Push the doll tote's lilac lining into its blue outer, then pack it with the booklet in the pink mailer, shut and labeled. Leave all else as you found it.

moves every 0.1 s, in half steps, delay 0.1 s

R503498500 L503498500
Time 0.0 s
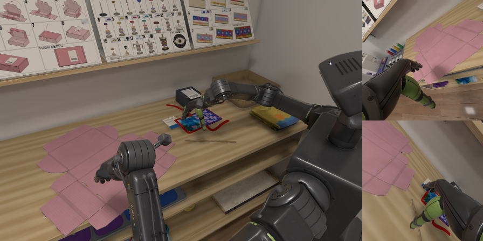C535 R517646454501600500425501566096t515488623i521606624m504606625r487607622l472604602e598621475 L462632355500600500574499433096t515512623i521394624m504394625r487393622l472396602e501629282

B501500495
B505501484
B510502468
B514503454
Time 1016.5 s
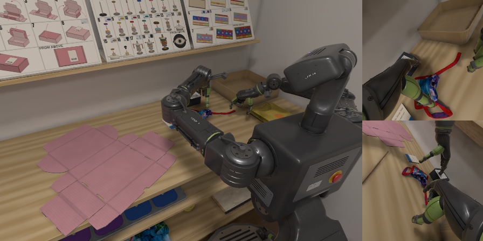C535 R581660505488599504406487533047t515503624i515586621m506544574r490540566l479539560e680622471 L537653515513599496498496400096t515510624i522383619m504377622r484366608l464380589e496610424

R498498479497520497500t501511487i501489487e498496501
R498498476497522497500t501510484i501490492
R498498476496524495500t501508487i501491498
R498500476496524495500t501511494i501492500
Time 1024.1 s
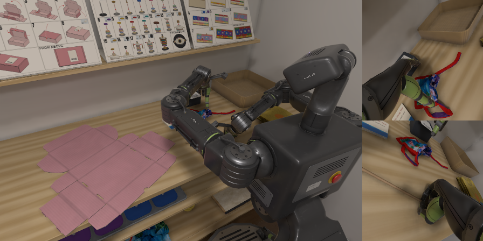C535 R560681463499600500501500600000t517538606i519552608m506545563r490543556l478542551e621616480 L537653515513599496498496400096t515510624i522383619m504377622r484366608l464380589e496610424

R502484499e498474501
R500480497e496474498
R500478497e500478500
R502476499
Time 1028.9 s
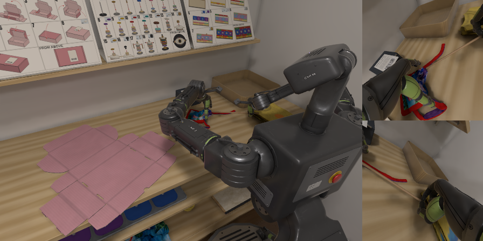C535 R596667509510596526514473595000t519537607i519552608m506545563r490543556l478542551e659597479 L540669511519598491475496403096t515510624i522383619m504377622r484366608l464380589e494622422

R500498494504498499500 L500500497500502497500
R501500492509494498500 L500502497499506490500
R495504488516490494500 L499506496499510483500
R491504486520486493500 L500512494498512479500
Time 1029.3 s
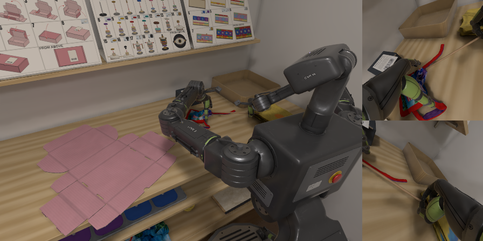C535 R597667508510595529512470595000t519538607i519552608m506545563r490543556l478542551e658598479 L541669511522597490473496404096t515510624i522383619m504377622r484366608l464380589e494623422

R486504486520486493500 L500516494496512477500
R485504489519488495500 L502516496498512479500
R491502492516492497500 L502518496501508486500
R496500495 L500518497502504493500
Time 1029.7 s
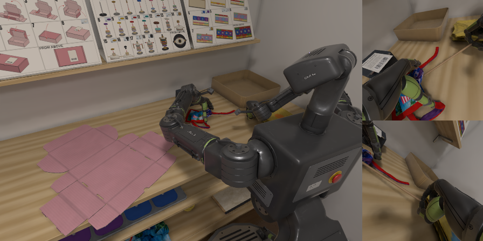C535 R594668506511588546500454589000t519537607i519552608m506545563r490543556l478542551e652600480 L541673510538591485463500407096t515510624i522383619m504377622r484366608l464380589e496631421

Rt501514492 L500518497502502496500
L500518497503500497500
L500514497
L499508498
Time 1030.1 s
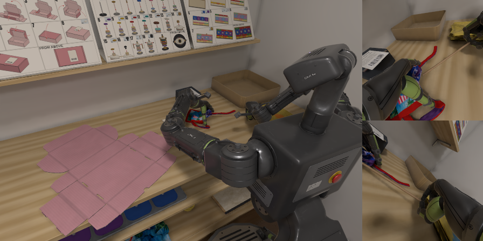C535 R593668506510588547500453588000t519537607i519552608m506545563r490543556l478542551e652600481 L542677510540590486462502408096t515510624i522383619m504377622r484366608l464380589e496634421

L500506497
R499498498
hold
L500504497503500500500
hold
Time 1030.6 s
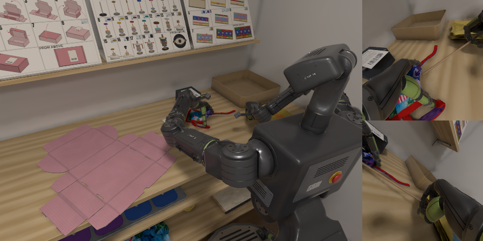C535 R593668506510588547500453588000t519537607i519552608m506545563r490543556l478542551e652600481 L542678510540591486462503407096t516511623i522383619m504377622r484366608l464380589e497634421

hold
R498498501 L500506497
R497500503501498502500 L500508497
R492502506501498504500
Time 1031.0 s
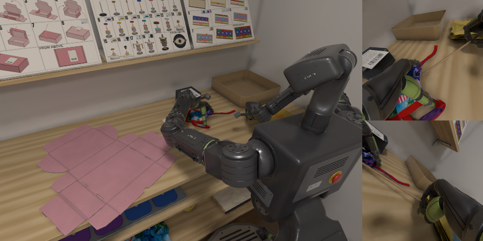C535 R593669506510588547499453588000t519537607i519552608m506545563r490543556l478542551e652601481 L541678510540591487462503408096t517511623i522383619m504377622r484366608l464380589e497634421

R489504509502498506500e496500501 L502510496
R485502510501498504500
R482500507500498503500
R478500505
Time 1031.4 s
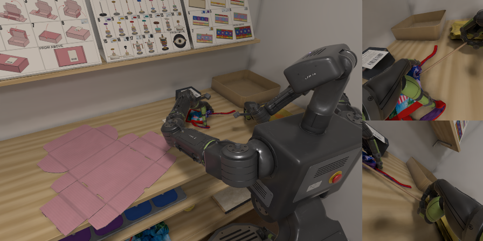C535 R591670508507587548500452588000t519537607i519552608m506545563r490543556l478542551e651601481 L542678510540591486462503408096t517512623i522383619m504377622r484366608l464380589e497634421

R477500504
R476500502501500502500
R476500502
R475500505
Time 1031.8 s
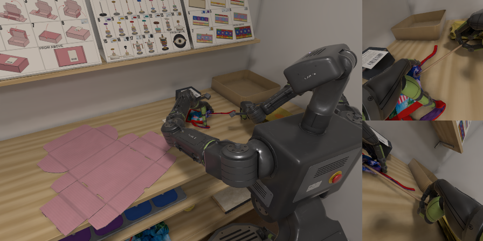C535 R586670509506588548500452588000t519537607i519552608m506545563r490543556l478542551e647602481 L542678510540591486462503408096t517512623i522383619m504377622r484366608l464380589e497634421

R475500505500502500500
R477500504
R476500502500502500500t500513493i503486489
R477500504500504500500e474500501
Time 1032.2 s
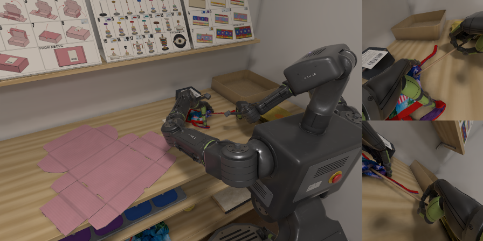C535 R580671511506588548501452588000t519537607i519552608m506545563r490543556l478542551e642603482 L542678510540591486462503408096t517512623i522383619m504377622r484366608l464380589e497634421

R479500502e470500499
R484500503
R490500501
hold
